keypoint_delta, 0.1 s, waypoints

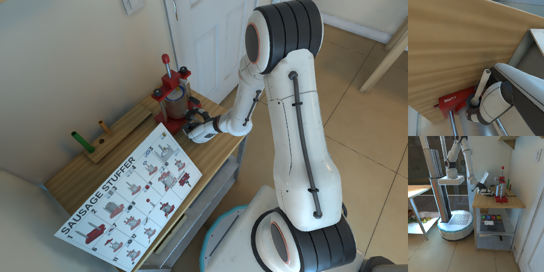R -97 798 573, -54 25 80, -46 71 -53, 38, tips 19 24 177, 21 103 178, 9 62 105, -14 57 94, -31 55 84. Base. Camera 1614, -4 86 52, 100 5 0

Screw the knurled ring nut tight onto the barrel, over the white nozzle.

R498497499497493496515488516t505511499i500499500m500500500r500500500l501500499 B500500500
